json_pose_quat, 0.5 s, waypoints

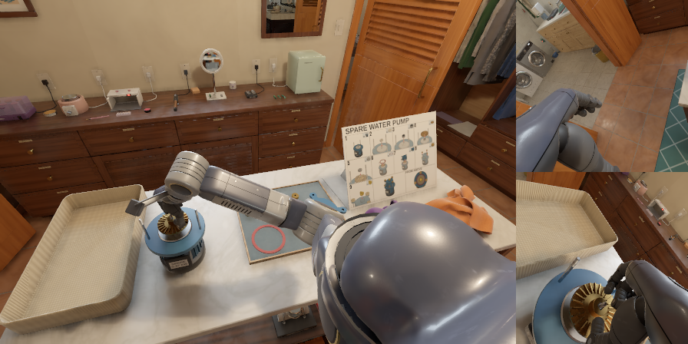R 532 -152 164, -1 2 -100, 100 5 -1, 21, tips 17 21 106, 17 72 108, 7 43 74, -10 40 65, -22 40 58. L 379 442 316, 0 0 -100, -94 -35 -1, 96, tips 15 12 123, 21 -106 124, 4 -106 125, -13 -107 122, -28 -104 102. Base. Head -43 40. Camera 79 -40 660, 57 -53 -63, -68 -73 0
{"right": {"position": [0.532, -0.152, 0.164], "rotation": [0.013, -0.690, -0.724, -0.004], "gripper": 0.021, "thumb": [0.017, 0.021, 0.106], "index": [0.017, 0.072, 0.108], "middle": [0.007, 0.043, 0.074], "ring": [-0.010, 0.040, 0.065], "little": [-0.022, 0.040, 0.058]}, "left": {"position": [0.379, 0.442, 0.316], "rotation": [0.003, -0.821, 0.571, -0.001], "gripper": 0.096, "thumb": [0.015, 0.012, 0.123], "index": [0.021, -0.106, 0.124], "middle": [0.004, -0.106, 0.125], "ring": [-0.013, -0.107, 0.122], "little": [-0.028, -0.104, 0.102]}, "base": [0.000, 0.000, 0.000], "head": [-0.745, 0.700]}

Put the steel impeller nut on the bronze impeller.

{"right": {"position": [0.532, -0.152, 0.240], "gripper": 0.022, "thumb": [0.016, 0.022, 0.106], "middle": [0.007, 0.044, 0.074], "ring": [-0.010, 0.040, 0.066], "little": [-0.021, 0.039, 0.060]}}
